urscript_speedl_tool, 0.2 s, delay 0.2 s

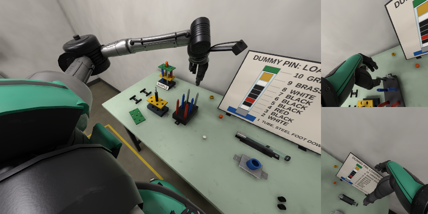R 398 27 276, 0 100 0, 62 0 78, 96, tips 15 -12 123, 21 106 124, 4 106 125, -13 107 122, -28 104 102. L 158 278 415, 1 100 0, -40 1 -92, 28, tips 15 -26 125, 24 -68 126, 6 -68 125, -10 -40 66, -21 -39 60. Base. Head 39 43. Camera 1340, -4 73 68, 100 5 0

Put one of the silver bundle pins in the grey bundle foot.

speedl(in_tool([0.000, 0.000, 0.000, 0.00, 0.00, 0.00]), a=5) # right
rq_move(0) # right
set_thumb([0.000, 0.000, 0.000]) # right
set_index([0.000, 0.000, 0.000]) # right
set_middle([0.000, 0.000, 0.000]) # right
set_ring([0.000, 0.000, 0.000]) # right
set_little([0.000, 0.000, 0.000]) # right
speedl(in_tool([0.004, 0.001, 0.071, 0.01, -0.01, 0.03]), a=5) # left
rq_move(205) # left
set_thumb([0.000, -0.022, -0.002]) # left
set_index([0.000, 0.011, -0.001]) # left
set_middle([0.000, 0.011, -0.001]) # left
set_ring([0.000, 0.000, 0.000]) # left
set_little([0.000, 0.000, 0.000]) # left
set_base([0.000, 0.000, 0.00])
set_head([0.00, 0.00])
